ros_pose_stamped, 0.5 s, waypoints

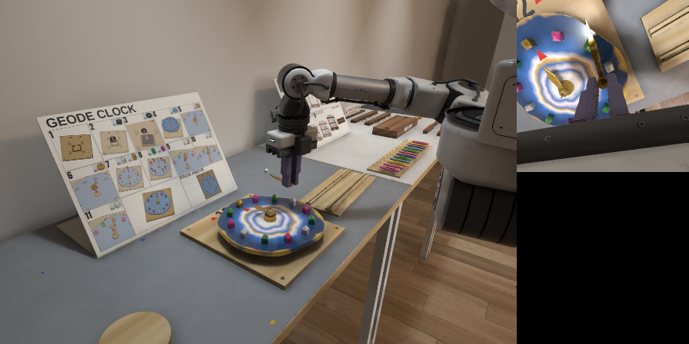R 626 -35 111, 1 -1 -100, -5 -100 1, 14. Base. Camera 127 479 426, 71 -59 -38, -64 -77 1
pose: {position: {x: 0.6260, y: -0.0351, z: 0.1110}, orientation: {x: 1.000, y: -0.027, z: 0.004, w: 0.006}}
gripper: {position: 0.0137}
base: {forward: 0.0000, left: 0.0000, turn_left: 0.000}

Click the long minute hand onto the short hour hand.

pose: {position: {x: 0.6065, y: 0.0413, z: 0.1013}, orientation: {x: 0.995, y: 0.102, z: 0.001, w: 0.004}}
gripper: {position: 0.0000}
base: {forward: 0.0001, left: -0.0002, turn_left: 0.000}
